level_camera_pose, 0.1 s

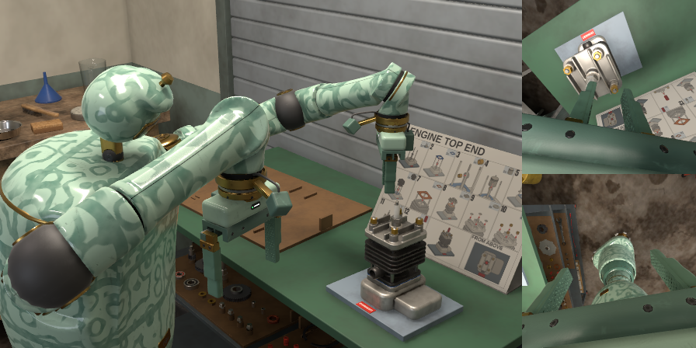R -36 488 840, 0 100 0, -65 0 -76, 110. L 250 563 1308, 0 100 -1, 6 1 100, 36. Base. Camera 833, -1 38 93, 100 3 0
R491622460500600500435500424110 L563641577500600499506501600036 B500500500

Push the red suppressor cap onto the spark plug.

L556643591500600499476501597036
